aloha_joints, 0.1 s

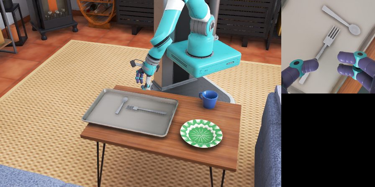R joints 62 33 107 -46 36 146, 200 -420 557, -16 -35 -92, -98 15 11, 23, tips 0 -19 108, 10 18 109, -10 18 109. Torso joints 191. Camera 1177 -896 1268, -74 36 -57, 45 89 -2
[1.091, 0.569, 1.866, -0.798, 0.632, 2.545, 0.22, 0.000, -0.019, 0.108, 0.010, 0.018, 0.109, -0.010, 0.018, 0.109, 0.191]

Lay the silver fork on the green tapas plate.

[1.091, 0.560, 1.863, -0.789, 0.642, 2.529, 0.21, 0.000, -0.019, 0.108, 0.010, 0.018, 0.109, -0.010, 0.018, 0.109, 0.167]
